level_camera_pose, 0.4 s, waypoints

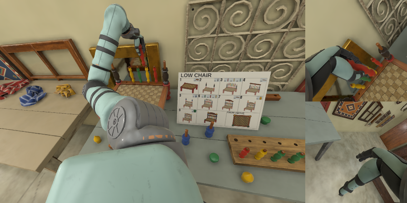R 499 308 -221, -1 100 0, 99 1 15, 81, tips 13 -10 103, 18 89 104, 3 90 105. L -95 256 631, 1 100 0, -40 0 -92, 12, tips 13 -26 104, 20 -52 105, 5 -50 105. Base. Head 81 43. Camera 641, -10 69 72, 99 14 0
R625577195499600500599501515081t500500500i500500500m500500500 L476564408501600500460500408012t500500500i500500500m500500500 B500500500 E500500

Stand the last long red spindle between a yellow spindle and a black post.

L446560429500600501500501400000t501485495i499508498m500507497
